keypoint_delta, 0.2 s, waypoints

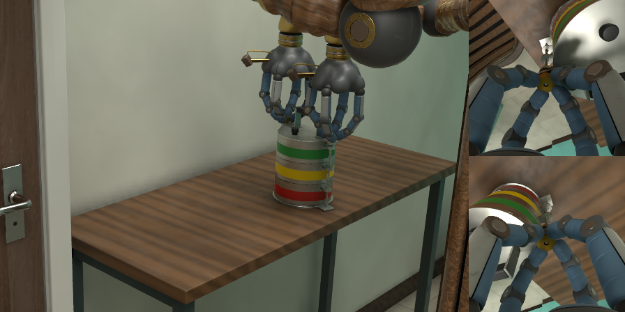R 149 520 1902, 0 100 0, 50 0 87, 17, tips 0 -19 176, 18 -6 175, 7 18 175, -19 7 175. L 251 519 1758, 0 100 0, -87 0 49, 15, tips 0 20 176, 19 -7 176, -6 -15 175, -15 7 175. Camera 711, 1 32 95, 100 -4 0

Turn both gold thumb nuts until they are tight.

R500504500509500512494500485t501517489i475516483m484475483r527482481 L499505500512500492486500507t500481488i470520480m513526482r526482482
